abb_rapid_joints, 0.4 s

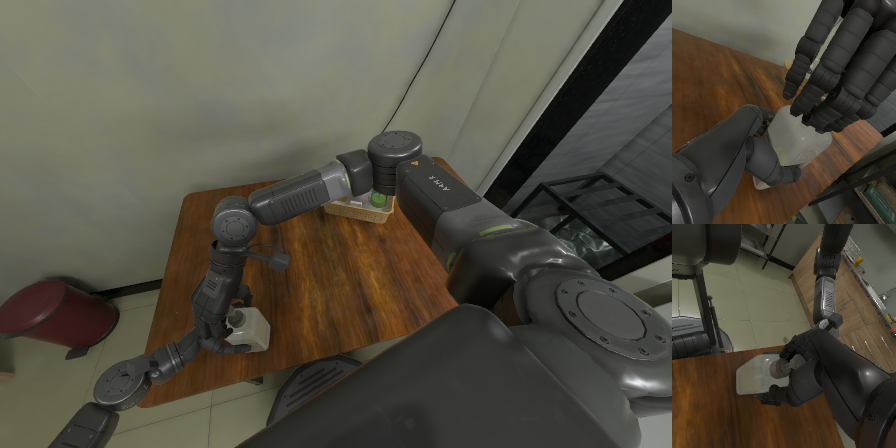R joints 83 17 -96 104 105 -55 -45, 293 75 169, 1 0 -100, -56 83 -1, 45, tips 15 17 124, 21 76 125, 4 77 125, -12 77 122, -28 79 109. L joints 2 48 -37 108 111 -36 -9, 289 77 80, -39 -82 -42, -90 43 0, 60, tips 15 -8 124, 21 -83 126, 5 -83 126, -12 -82 121, -27 -81 109. Torso joints 321. Base. Head -28 50. Camera 69 -35 657, 55 -30 -78, -47 -88 1
T_ROB_R: MoveAbsJ [82.6,17.5,-95.9,104.3,104.8,-55.4,-45.0], vmax, fine, tool0;
T_ROB_R: g_MoveTo 44.8;
T_ROB_R: Set_thumb [15.0,16.8,124.4];
T_ROB_R: Set_index [20.8,76.4,125.1];
T_ROB_R: Set_middle [4.0,76.7,125.0];
T_ROB_R: Set_ring [-12.3,77.3,122.0];
T_ROB_R: Set_little [-27.5,78.9,109.4];
T_ROB_L: MoveAbsJ [2.1,48.4,-36.6,108.5,111.1,-36.2,-8.8], vmax, fine, tool0;
T_ROB_L: g_MoveTo 60.3;
T_ROB_L: Set_thumb [15.2,-7.7,124.3];
T_ROB_L: Set_index [20.9,-83.0,125.6];
T_ROB_L: Set_middle [4.8,-83.0,125.8];
T_ROB_L: Set_ring [-12.5,-82.3,121.4];
T_ROB_L: Set_little [-27.1,-80.9,109.4];
Set_torso [320.9];
Set_base [0.0,0.0,0.0];
Set_head [-28.0,49.9];

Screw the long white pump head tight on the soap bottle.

T_ROB_R: MoveAbsJ [81.1,10.9,-93.3,94.1,114.4,-70.6,-70.9], vmax, fine, tool0;
T_ROB_R: g_MoveTo 45.0;
T_ROB_R: Set_thumb [15.1,17.1,124.7];
T_ROB_R: Set_index [20.7,76.2,125.0];
T_ROB_R: Set_middle [4.1,76.8,124.9];
T_ROB_R: Set_ring [-12.3,76.4,122.0];
T_ROB_R: Set_little [-27.5,79.1,109.4];
T_ROB_L: MoveAbsJ [2.3,48.4,-36.8,108.5,110.9,-36.1,-8.4], vmax, fine, tool0;
T_ROB_L: g_MoveTo 45.4;
T_ROB_L: Set_thumb [16.5,-37.5,119.7];
T_ROB_L: Set_index [19.6,-65.3,123.6];
T_ROB_L: Set_middle [4.1,-74.4,123.9];
T_ROB_L: Set_ring [-12.2,-77.3,120.8];
T_ROB_L: Set_little [-27.2,-81.0,109.4];
Set_base [0.0,0.1,0.0];
